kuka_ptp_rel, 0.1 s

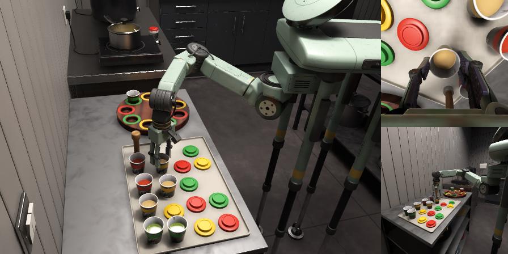R joints 33 108 -87 108 -72 87 -60, 658 184 867, 0 0 -100, 71 71 0, 52. Torso joints 585. Base. Camera 626 1120 1657, -6 -82 -57, -100 4 5

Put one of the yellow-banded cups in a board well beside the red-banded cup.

PTP_REL {A1 0.63, A2 0.32, A3 0.62, A4 0.14, A5 0.49, A6 0.42, A7 -0.32}
GRIP(47.0)
